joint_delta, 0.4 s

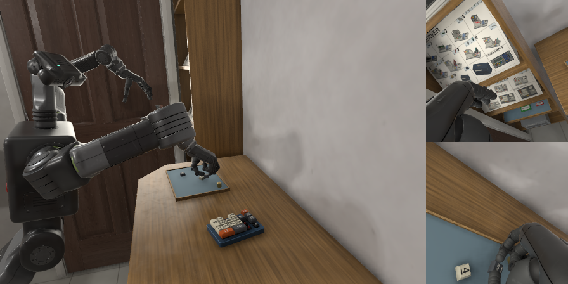R joints 122 30 -113 109 69 -82 107, 533 -131 34, 0 0 -100, 90 -44 0, 5, tips 18 32 107, 18 60 108, 7 43 65, -10 41 57, -21 41 52. L joints 5 128 43 110 115 -78 42, 407 275 310, 0 0 -100, -100 0 0, 96, tips 15 12 123, 21 -106 124, 4 -106 125, -13 -107 122, -28 -104 102. Torso joints 190. Base. Camera 118 -959 451, 46 84 -29, 87 -49 -5

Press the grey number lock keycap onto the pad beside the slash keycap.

R552567480518549432557495t501511494i502489494m500501498r499501499l500501499 L499500500500500501500500 B500500500
